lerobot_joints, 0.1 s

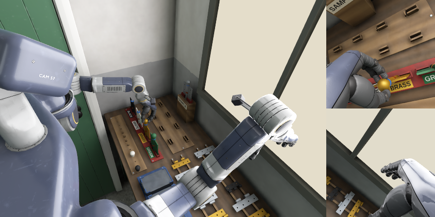R joints -10 67 15 87 -15 -115 -11, 581 -198 1259, 0 0 -100, 100 0 0, 96, tips 15 -12 123, 21 106 124, 4 106 125, -13 107 122, -28 104 102. L joints 69 77 -98 89 70 -71 29, 459 354 990, -41 -5 -91, -91 -10 41, 19, tips 15 -28 124, 24 -62 125, 6 -63 125, -10 -42 56, -22 -41 51. Torso joints 709. Base. Camera 111 -338 1749, 42 63 -66, 83 -55 0
{"right_j1.pos": -10.0, "right_j2.pos": 67.5, "right_j3.pos": 14.6, "right_j4.pos": 86.9, "right_j5.pos": -14.7, "right_j6.pos": -114.8, "right_j7.pos": -11.2, "right_grip.pos": 100, "right_thumb_x.pos": 15.0, "right_thumb_y.pos": -12.1, "right_thumb_z.pos": 123.1, "right_index_x.pos": 21.1, "right_index_y.pos": 105.7, "right_index_z.pos": 124.2, "right_middle_x.pos": 4.0, "right_middle_y.pos": 106.3, "right_middle_z.pos": 125.3, "right_ring_x.pos": -12.5, "right_ring_y.pos": 106.7, "right_ring_z.pos": 121.6, "right_little_x.pos": -28.1, "right_little_y.pos": 104.4, "right_little_z.pos": 102.2, "left_j1.pos": 69.4, "left_j2.pos": 76.6, "left_j3.pos": -97.6, "left_j4.pos": 88.7, "left_j5.pos": 70.4, "left_j6.pos": -70.8, "left_j7.pos": 28.7, "left_grip.pos": 20, "left_thumb_x.pos": 15.3, "left_thumb_y.pos": -28.3, "left_thumb_z.pos": 124.1, "left_index_x.pos": 24.4, "left_index_y.pos": -61.7, "left_index_z.pos": 125.4, "left_middle_x.pos": 6.1, "left_middle_y.pos": -62.7, "left_middle_z.pos": 124.7, "left_ring_x.pos": -10.2, "left_ring_y.pos": -42.1, "left_ring_z.pos": 56.1, "left_little_x.pos": -21.5, "left_little_y.pos": -40.7, "left_little_z.pos": 51.4, "t1.pos": 709.3, "forward.pos": 0.0, "left.pos": 0.0, "turn_left.pos": 0.0}

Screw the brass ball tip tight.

{"right_j1.pos": -10.0, "right_j2.pos": 67.5, "right_j3.pos": 14.6, "right_j4.pos": 86.8, "right_j5.pos": -14.7, "right_j6.pos": -114.8, "right_j7.pos": -11.2, "right_grip.pos": 100, "right_thumb_x.pos": 14.9, "right_thumb_y.pos": -12.0, "right_thumb_z.pos": 123.1, "right_index_x.pos": 21.1, "right_index_y.pos": 105.6, "right_index_z.pos": 124.2, "right_middle_x.pos": 3.9, "right_middle_y.pos": 106.3, "right_middle_z.pos": 125.3, "right_ring_x.pos": -12.6, "right_ring_y.pos": 106.7, "right_ring_z.pos": 121.6, "right_little_x.pos": -28.2, "right_little_y.pos": 104.3, "right_little_z.pos": 102.2, "left_j1.pos": 68.3, "left_j2.pos": 76.6, "left_j3.pos": -96.8, "left_j4.pos": 85.9, "left_j5.pos": 77.7, "left_j6.pos": -69.6, "left_j7.pos": -3.2, "left_grip.pos": 4, "left_thumb_x.pos": 15.6, "left_thumb_y.pos": -42.2, "left_thumb_z.pos": 120.1, "left_index_x.pos": 22.8, "left_index_y.pos": -53.4, "left_index_z.pos": 122.9, "left_middle_x.pos": 5.9, "left_middle_y.pos": -57.2, "left_middle_z.pos": 122.1, "left_ring_x.pos": -10.4, "left_ring_y.pos": -42.4, "left_ring_z.pos": 55.6, "left_little_x.pos": -21.4, "left_little_y.pos": -41.6, "left_little_z.pos": 50.5, "t1.pos": 709.1, "forward.pos": 0.1, "left.pos": 0.0, "turn_left.pos": 0.0}
